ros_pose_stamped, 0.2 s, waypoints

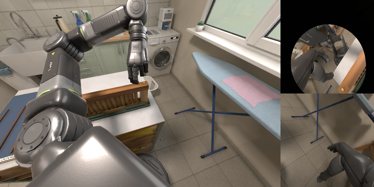R 217 -401 662, -4 -3 -100, 96 -29 -3, 96, tips 15 -12 123, 21 106 124, 4 106 125, -13 107 122, -28 104 102. L 317 250 1150, 6 -5 -100, 87 49 3, 41, tips 15 -19 125, 23 -75 125, 6 -74 125, -10 -41 66, -22 -40 59. Base. Head 36 48. Camera 69 43 1410, 52 39 -75, 59 -81 -2
right_pose: {position: {x: 0.2166, y: -0.4009, z: 0.6624}, orientation: {x: 0.804, y: 0.594, z: -0.026, w: 0.003}}
right_gripper: {position: 0.0960}
right_thumb: {thumb_x: 0.0150, thumb_y: -0.0121, thumb_z: 0.1231}
right_index: {index_x: 0.0211, index_y: 0.1057, index_z: 0.1242}
right_middle: {middle_x: 0.0040, middle_y: 0.1063, middle_z: 0.1253}
right_ring: {ring_x: -0.0125, ring_y: 0.1067, ring_z: 0.1216}
right_little: {little_x: -0.0281, little_y: 0.1044, little_z: 0.1022}
left_pose: {position: {x: 0.3174, y: 0.2500, z: 1.1502}, orientation: {x: 0.504, y: 0.863, z: -0.005, w: 0.040}}
left_gripper: {position: 0.0407}
left_thumb: {thumb_x: 0.0154, thumb_y: -0.0188, thumb_z: 0.1247}
left_index: {index_x: 0.0235, index_y: -0.0745, index_z: 0.1252}
left_middle: {middle_x: 0.0060, middle_y: -0.0745, middle_z: 0.1255}
left_ring: {ring_x: -0.0097, ring_y: -0.0405, ring_z: 0.0656}
left_little: {little_x: -0.0217, little_y: -0.0395, little_z: 0.0591}
base: {forward: 0.0000, left: 0.0000, turn_left: 0.000}
head: {pan: 0.626, tilt: 0.836}

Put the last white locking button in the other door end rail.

right_pose: {position: {x: 0.2143, y: -0.3997, z: 0.6632}, orientation: {x: 0.804, y: 0.594, z: -0.025, w: 0.003}}
right_thumb: {thumb_x: 0.0149, thumb_y: -0.0120, thumb_z: 0.1231}
right_index: {index_x: 0.0211, index_y: 0.1056, index_z: 0.1243}
right_ring: {ring_x: -0.0126, ring_y: 0.1067, ring_z: 0.1216}
left_pose: {position: {x: 0.3144, y: 0.2518, z: 1.1510}, orientation: {x: 0.504, y: 0.863, z: -0.005, w: 0.042}}
left_thumb: {thumb_x: 0.0154, thumb_y: -0.0189, thumb_z: 0.1247}
left_index: {index_x: 0.0235, index_y: -0.0746, index_z: 0.1252}
left_middle: {middle_x: 0.0059, middle_y: -0.0749, middle_z: 0.1255}
left_ring: {ring_x: -0.0097, ring_y: -0.0405, ring_z: 0.0658}
left_little: {little_x: -0.0214, little_y: -0.0396, little_z: 0.0583}
base: {forward: 0.0255, left: -0.0254, turn_left: -0.041}
head: {pan: 0.629, tilt: 0.837}
